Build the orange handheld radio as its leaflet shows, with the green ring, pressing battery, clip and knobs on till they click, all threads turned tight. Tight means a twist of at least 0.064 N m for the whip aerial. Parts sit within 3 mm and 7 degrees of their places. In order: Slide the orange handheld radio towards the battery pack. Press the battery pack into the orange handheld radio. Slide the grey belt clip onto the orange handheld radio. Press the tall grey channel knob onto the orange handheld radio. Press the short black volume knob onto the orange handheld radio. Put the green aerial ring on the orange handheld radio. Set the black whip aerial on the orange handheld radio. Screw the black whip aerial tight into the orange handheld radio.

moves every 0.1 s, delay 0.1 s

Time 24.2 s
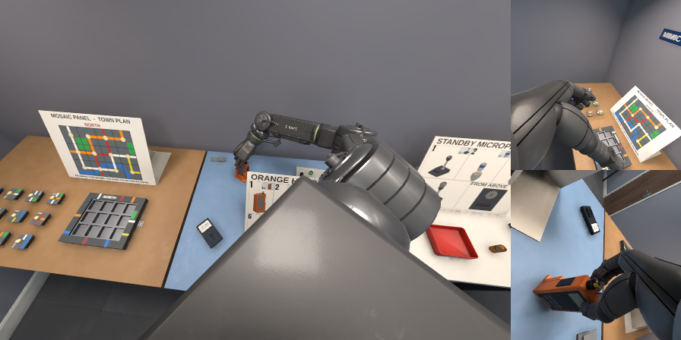C557 R487656360472594520442500419023t513520604i520557605m505555605r491534555l483533550e565592328 L381549239513560579599497486081t513510603i518411604m503411605r489410602l476412586e412563138 E455557

Rt500501500i500496500m500499499
Rt500499500i500496500m500500499
Rt500501500i500499500m500498499
Rt501511498i500496499m500494499r500500499l500500499
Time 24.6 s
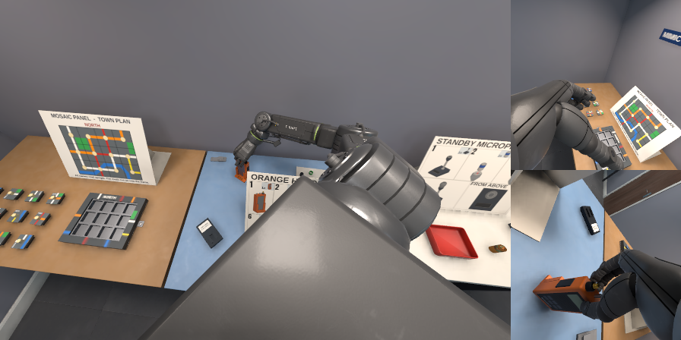C557 R487656360472594520442500419021t513520604i520553605m505553605r491534555l483533550e565592328 L381549239513560579599497486081t513510603i518411604m503411605r489410602l476412586e412563138 E455557

Rt502522494i499492497m499489496r500500497l500500498
Rt502528490i498488495m499487494
Rt502526490l501500498
Rt502526490i498487496m499485494r500500498l501500498
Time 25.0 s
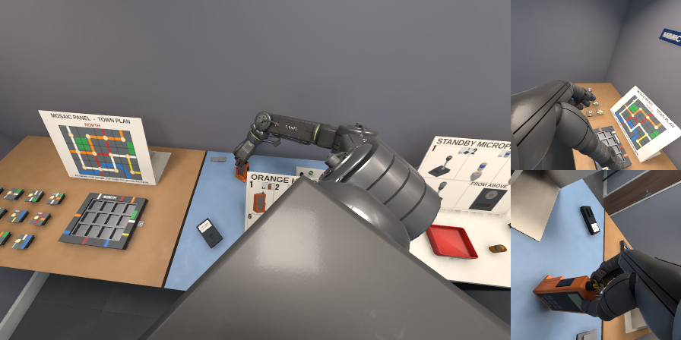C557 R487656360472594520442500419017t513523604i520552605m505552605r492534553l482533548e565592328 L381549239513560579599497486081t513510603i518411604m503411605r489410602l476412586e412563138 E455557

Rr500500498
Ri498487495m500485493r500500498l500500498
hold
Rr500500498l500500498
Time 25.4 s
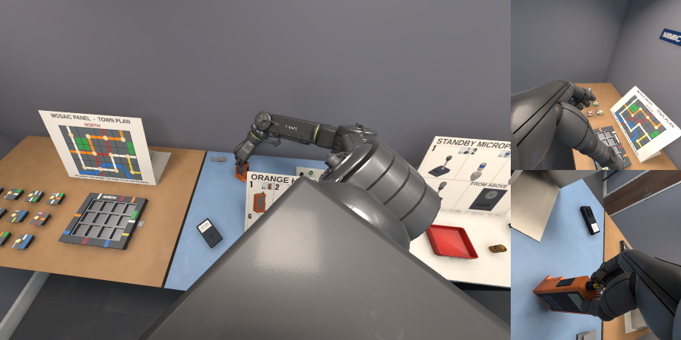C557 R487656360472594520442500419016t513523604i519552605m506551606r492534551l482533546e565592328 L381549239513560579599497486081t513510603i518411604m503411605r489410602l476412586e412563138 E455557

hold
hold
R501496499i499488496m497486493r500501498l500501499
R501493499
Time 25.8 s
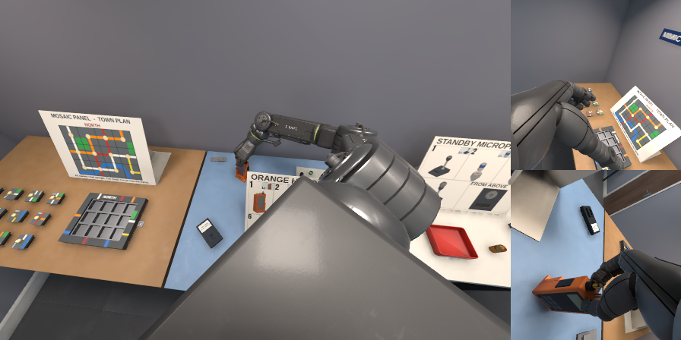C557 R487656360472594520442500419016t513522605i519551605m507551606r492534549l482533544e565592328 L381549239513560579599497486081t513510603i518411604m503411605r489410602l476412586e412563138 E455557

R500489500
R500489500
R500491499
hold
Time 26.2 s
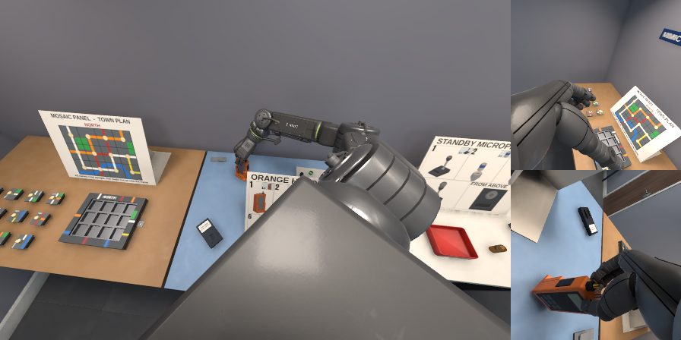C557 R486653360473594520442500419016t513523604i520552605m505551606r492534548l482534543e565591329 L381549239513560579599497486081t513510603i518411604m503411605r489410602l476412586e412563138 E455557

hold
hold
R490499490500498500500e495507498
R479499479500496500500
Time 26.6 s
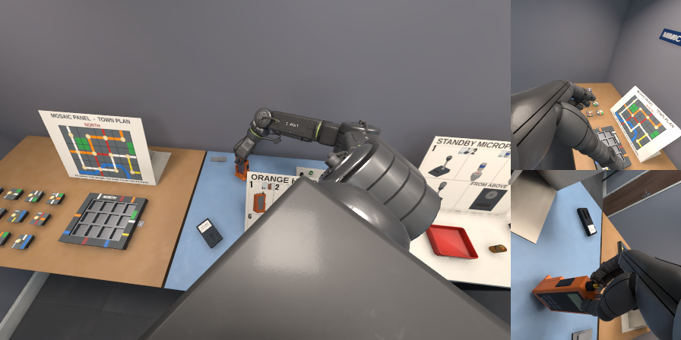C557 R486652360473594520442500419016t513523604i520552605m505551606r492534548l482534543e566590329 L381549239513560579599497486081t513510603i518411604m503411605r489410602l476412586e412563138 E455557

R470499470500494501500
R466498467501493501500
R464499466501493501500
R465499466501493501500
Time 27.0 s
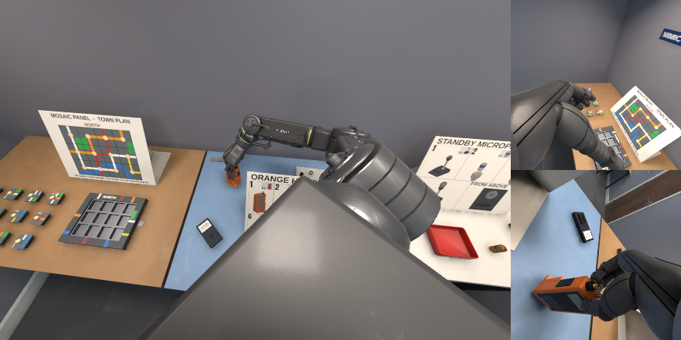C557 R475652350471594518448500415016t513523604i520552605m505551606r492534548l482534543e562594328 L381549239513560579599497486081t513510603i518411604m503411605r489410602l476412586e412563138 E455557

R468499469500494500500
R472500473500495500500
R482504481
R491507490500498501500
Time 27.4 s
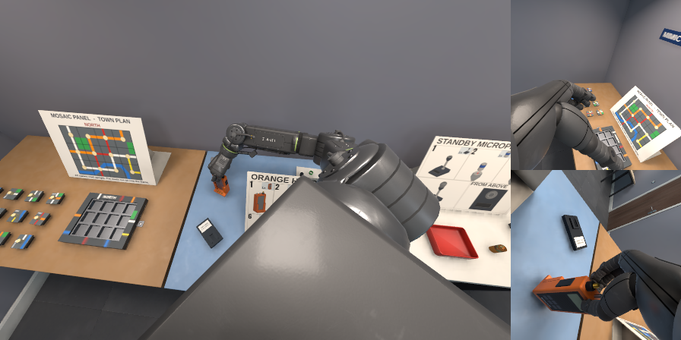C557 R464653340470594517454501411016t513523604i520552605m505551606r492534548l482534543e554598328 L381549239513560579599497486081t513510603i518411604m503411605r489410602l476412586e412563138 E455557

R498508496
R501507499
hold
hold
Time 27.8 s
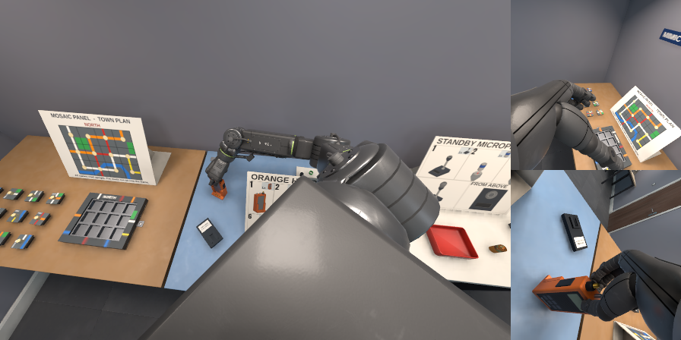C557 R462656338469594516455501411016t513523604i520552605m505551606r492534548l482534543e551600327 L381549239513560579599497486081t513510603i518411604m503411605r489410602l476412586e412563138 E455557

hold
R501500500t501521493i499491496m499489494r500501500
Rt500507498i500497499m500496498
Rt500499500i500501500m500501500r500499500
Rt500499500i500501500m500501500r500499500
Rt500499500i500502500m500502500
Rt500498500i500502500m500502500
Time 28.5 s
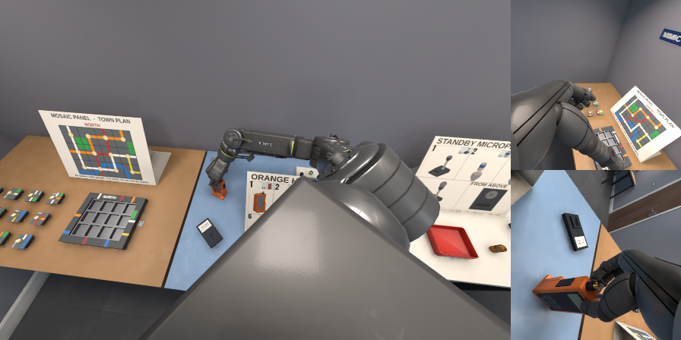C557 R462656338469594516455501411021t513520605i520554605m505554606r492534548l482534543e551600327 L381549239513560579599497486081t513510603i518411604m503411605r489410602l476412586e412563138 E455557

Rt500495500i500506500m500507500r500500501l500500501
Rt500491500i500511500m500512500l500500502
Rt500494500r500500504l500499502
Rl500499505
hold
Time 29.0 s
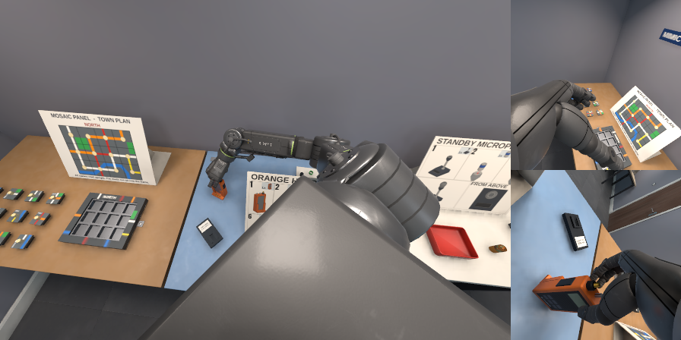C557 R462656338469594516455501411038t513513605i520564605m505564606r492534549l482534545e551600327 L381549239513560579599497486081t513510603i518411604m503411605r489410602l476412586e412563138 E455557

Rr500500502
hold
Rr500500502l501500501
hold
Rr500500502
R501498499
R501490499
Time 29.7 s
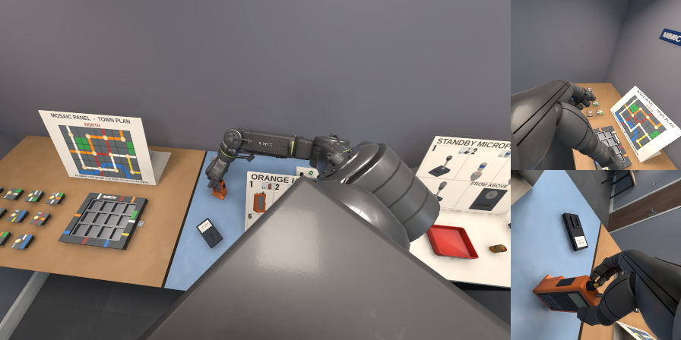C557 R462656338469594516455501411041t513512605i520566605m505566606r492534554l482533550e551600327 L381549239513560579599497486081t513510603i518411604m503411605r489410602l476412586e412563138 E455557

R501480499
R501474500
R501475500
R501483500
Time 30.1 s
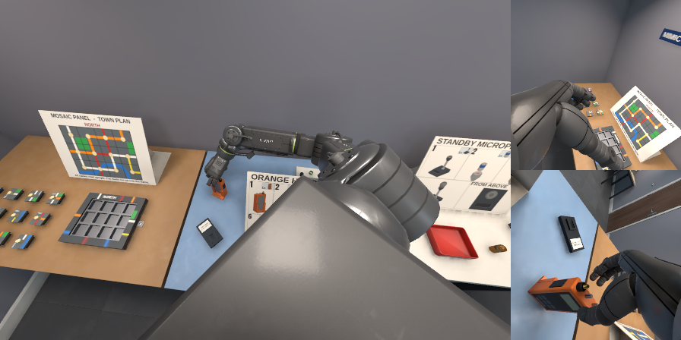C557 R462651338469594516455501411041t513512605i520566605m505566606r492534555l482533550e553599328 L381549239513560579599497486081t513510603i518411604m503411605r489410602l476412586e412563138 E455557

hold
hold
hold
hold
hold
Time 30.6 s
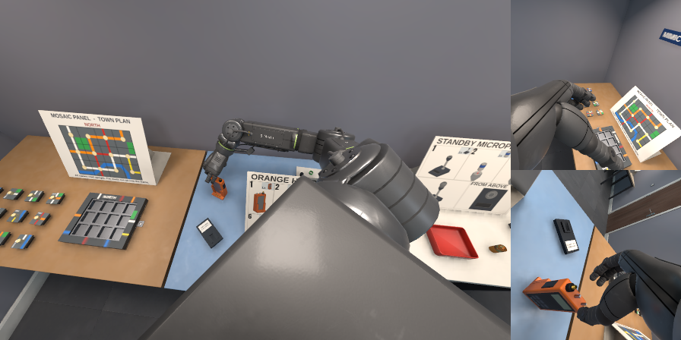C557 R462646338469594516455501411041t513512605i520566605m505566606r492534555l482533550e553597329 L381549239513560579599497486081t513510603i518411604m503411605r489410602l476412586e412563138 E455557

Li501500500r500507501l500501501
Lm501500500r500532497l501517506
Li502500500m502500500r501553476l505544499
Lr502545460l506552476
Lr501522459l504534460
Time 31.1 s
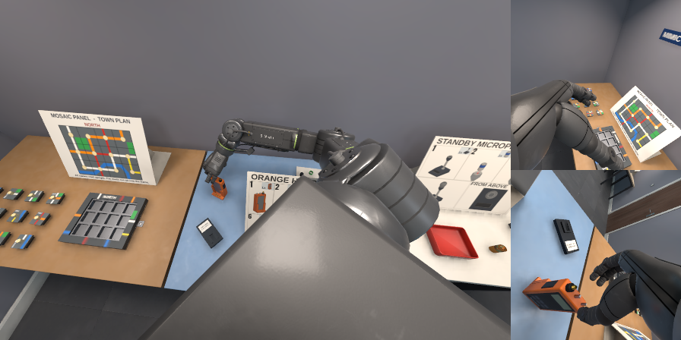C557 R462646338469594516455501411041t513512605i520566605m505566606r492534555l482533550e553597329 L381549239513560579599497486081t513510603i520411604m505411605r491462580l481457584e412563138 E455557

Lr501504477l501510469
Lr500500494l500499485
Lr500500498
L499498498498501504500t500495501i500506501m500505500r500500498l500500497
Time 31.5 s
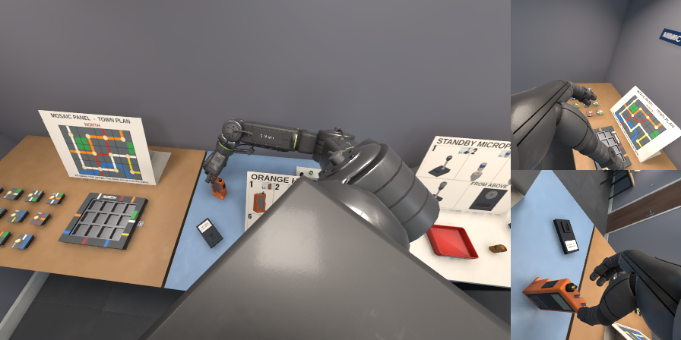C557 R462646338469594516455501411041t513512605i520566605m505566606r492534555l482533550e553597329 L381549239513560579599497486081t513511603i520411604m505411605r491467558l482467552e412563138 E455557

L495495496493502510500
L489507493489504516500t500496501m500505500
L485531491485506520500t500495501i500502500m500501500
L484555491483509521500t500490502i500504501m500503501r500499498l501500499
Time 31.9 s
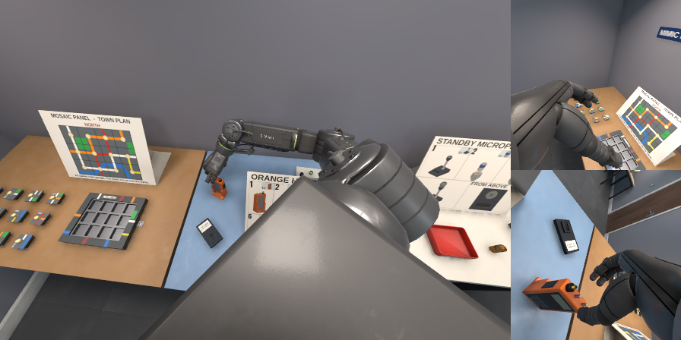C557 R462646338469594516455501411041t513512605i520566605m505566606r492534555l482533550e553597329 L378550237507568573598509482077t513506604i520417605m505416605r491467556l482467550e411563138 E455557

L487568492483511519500t500498500i500501500m500501500r500499500l501500500
L492573495484512517500t500502499i500499500m500501500
L497574498484513515500r500500501e518518495
L502574502485515514500e514518498
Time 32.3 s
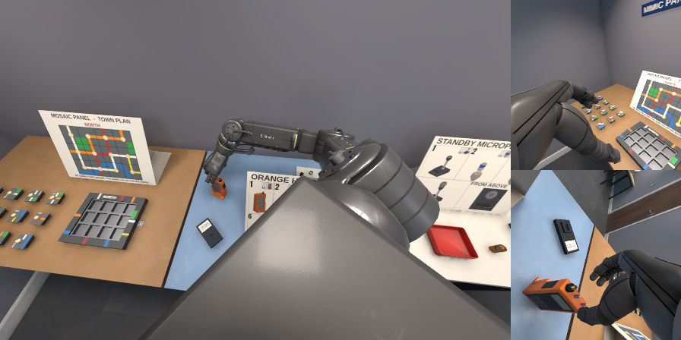C557 R462646338469594516455501411041t513512605i520566605m505566606r492534555l482533550e553597329 L372578235498583555589527463073t513503605i520418606m505417605r491466556l482467550e420571135 E455557

L507574506485517514500
L512574510485519513500
L518572512485521513500
L523570515486522512500
